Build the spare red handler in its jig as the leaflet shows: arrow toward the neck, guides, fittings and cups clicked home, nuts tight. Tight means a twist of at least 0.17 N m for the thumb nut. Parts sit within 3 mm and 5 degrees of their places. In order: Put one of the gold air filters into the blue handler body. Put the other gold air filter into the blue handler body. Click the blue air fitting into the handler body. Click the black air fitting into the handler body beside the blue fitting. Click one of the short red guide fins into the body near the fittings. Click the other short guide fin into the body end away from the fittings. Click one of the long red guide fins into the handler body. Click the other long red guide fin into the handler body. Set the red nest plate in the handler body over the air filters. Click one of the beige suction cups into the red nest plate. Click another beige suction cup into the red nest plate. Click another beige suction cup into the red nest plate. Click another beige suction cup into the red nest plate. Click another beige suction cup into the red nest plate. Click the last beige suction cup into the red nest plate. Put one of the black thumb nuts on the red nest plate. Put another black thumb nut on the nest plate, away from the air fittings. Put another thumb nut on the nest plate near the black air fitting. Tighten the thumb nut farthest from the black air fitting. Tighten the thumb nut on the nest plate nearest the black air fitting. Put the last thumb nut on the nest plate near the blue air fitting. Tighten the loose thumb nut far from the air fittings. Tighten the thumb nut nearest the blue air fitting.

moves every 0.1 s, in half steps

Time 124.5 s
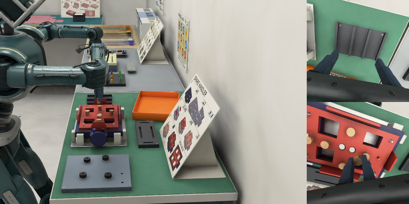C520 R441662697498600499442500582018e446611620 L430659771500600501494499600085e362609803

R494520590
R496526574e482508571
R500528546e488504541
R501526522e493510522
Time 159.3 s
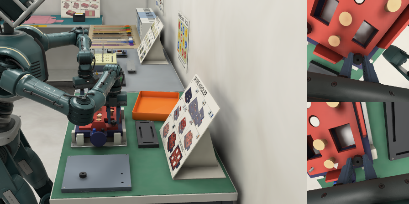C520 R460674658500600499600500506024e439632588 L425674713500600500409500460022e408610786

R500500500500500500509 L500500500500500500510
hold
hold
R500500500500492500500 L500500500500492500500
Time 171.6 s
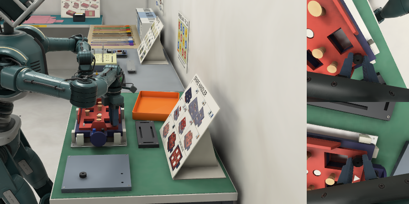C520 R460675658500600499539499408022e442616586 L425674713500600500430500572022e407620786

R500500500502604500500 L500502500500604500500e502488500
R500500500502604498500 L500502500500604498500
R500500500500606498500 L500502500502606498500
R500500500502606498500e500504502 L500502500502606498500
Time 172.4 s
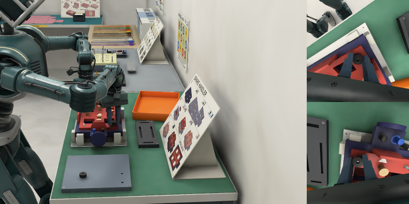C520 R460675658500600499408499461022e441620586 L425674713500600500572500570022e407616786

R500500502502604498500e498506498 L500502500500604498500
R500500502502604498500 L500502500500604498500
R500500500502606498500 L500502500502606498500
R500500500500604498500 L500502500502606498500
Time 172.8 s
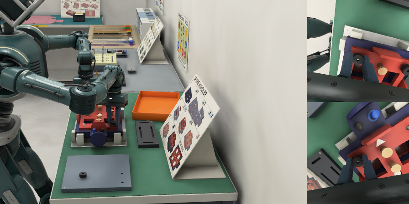C520 R459675658500600499408500538022e441622586 L425674713500600500600500499022e408615786

R500500500500604498500e500506500 L500502500500604498500e500490498
R500500500500604498500 L500502500500604498500
R500500500500604498500 L500502500500604498500
R500500500500604498500 L500502500500604498500
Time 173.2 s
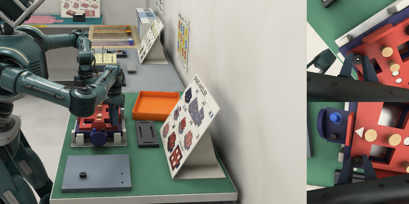C520 R459675658499600499461500592022e441625587 L425674713500600500570500428022e408613786

R502500500500604498500 L500502500500604498500
R502500500500606498500e498508500 L500502500500604498500e500490498
R502500500500606498500 L500502500500604498500
R500500500500604498500 L500502500500604498500
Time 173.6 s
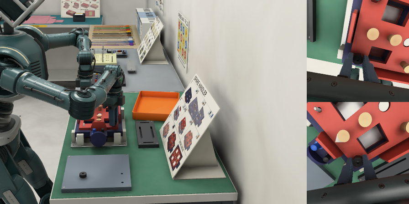C520 R459675658499600499538501593022e440627587 L425674713500600500499500400022e408611786

R500500500500604498500 L500502500500606498500
R500500500500604498500e498510502 L500502500500604498500
R500500500500604498500 L500502500500604498500
R500500500500604498500 L500502500502604498500e504486498
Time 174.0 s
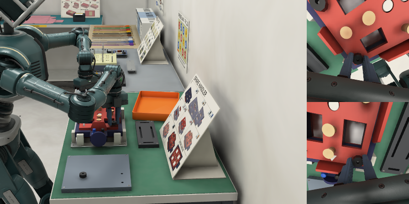C520 R459675658499600500592501539022e440630588 L425674713500600500429500430022e408611786

R500500500500582498500 L500502500502582498500
R500500500500540498500 L500502500500540500500
hold
hold
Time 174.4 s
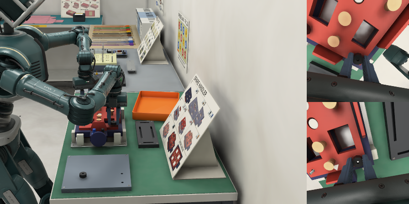C520 R459675658499600500600501502022e439632588 L425674713500600500408500461022e408609786

R500500500500500498514 L500502500500500500515
R500500500500500498510 L500502500500500500510
hold
hold
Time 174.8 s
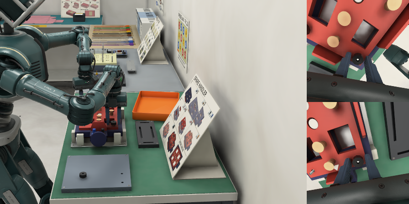C520 R459675658500600500600500502032e439632588 L425675713500600500408500461032e408609786

R500500498500492500500 L500500500500492500500
R500500500498456500500 L500500500500456500500
R500500500498418500500 L500500500500418500500
R500500500500400500500e504480496 L500500500500398500500
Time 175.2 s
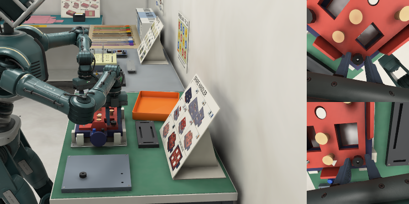C520 R459675658500600499594500534032e439631588 L425675713500600500425500434032e408610786

R500500500500396502500 L500500500500396500500
R502500500500394502500 L500500500500394500500
R500502500500394500500 L500500500500394500500
R500500500500396500500 L500500500498396500500
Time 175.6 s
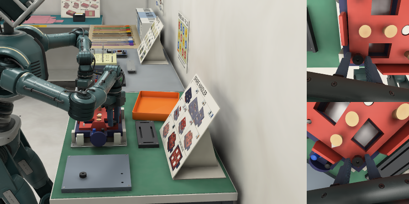C520 R460675658500600500542500591032e440627587 L425675713500600501494501400032e408612786

R500500500498396500500 L500500500498398500500e498500500
R500500500498396500500 L500500500500396500500
R500500500500398502500 L500500500500396500500
R500500500500398502500e504482498 L500500500500396502500
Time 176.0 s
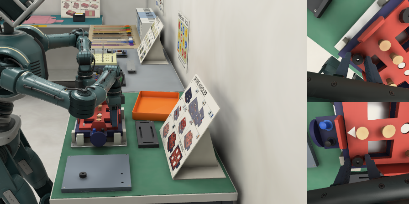C520 R460675658500600500467500594032e440625587 L425675713501600500566500425032e408613786

R500500500500396500500 L500500500500396502500
R500500500498394500500 L500500500498396500500
R500500500498396500500 L500500500498396500500e496504502
R500500500500396500500 L500500500500396500500
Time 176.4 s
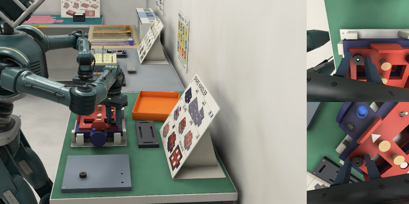C520 R460675658500600499409500543032e441622586 L425675713500600500600500494032e407615786

R500500500500396502500 L500500500500398500500
R500500500498396502500 L500500500500396500500
R500498500498398500500 L500500500500396502500e500504502
R500500500500396500500 L500500500498396502500
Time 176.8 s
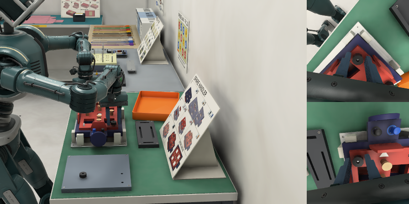C520 R460675658500600499406500467032e441620586 L425675713500600500575500566032e407616786

R500500500500394500500 L500500500498396500500
R500500500500396500500e502486500 L500500500500396500500
R500500500500396500500 L500500500500394500500
R500500500498396500500 L500500500500396500500
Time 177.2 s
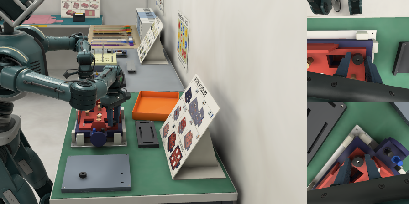C520 R460675658500600500457500410032e442618586 L425675713500600500506500600032e407618786

R500500500498396500500 L500500500500396500500e500506500
R500500500500396502500 L500500500498398500500
R500500498500396502500 L500500500498396500500
R500500500498396500500 L500500500500394502500e500506500
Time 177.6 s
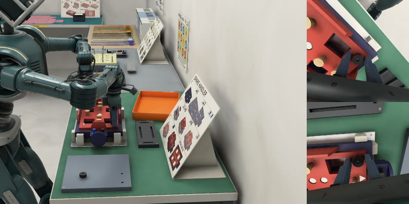C520 R460675658500600500534500406032e442617586 L425675713501600500434500575032e407620786

R500500500498404500500 L500500500500404502500
R500500500500440500500 L500500500500440500500
R500500500
R500500500500496500500
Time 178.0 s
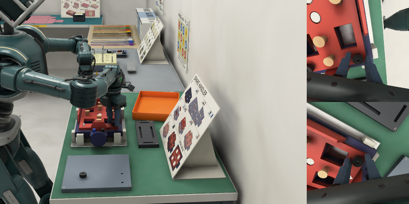C520 R460675658500600499572499431032e442616586 L425674713500600501407500537032e407621786

hold
R500500500500500500468 L500500500500500500468
hold
hold
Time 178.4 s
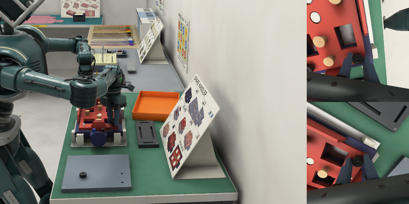C520 R460675658500600499573499431023e442616586 L425675713500600501407500537023e407621786

hold
hold
hold
R500500500500524500500 L500500500500524500500
R500500500500566500500e500500500 L500502500500566500500
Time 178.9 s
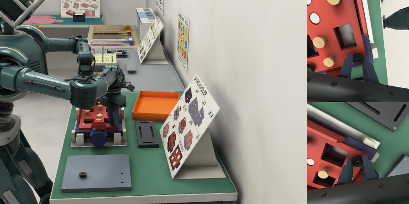C520 R460675658500600499568499427022e442617586 L425675713500600501410500543022e407621786

R500500500502596500500 L500502500500594500500
R500500500502602500500 L500502500500602500500e502488500
R500500500502604500500 L500502500500606500500
R500500500502604498500e500504502 L500502500500604498500
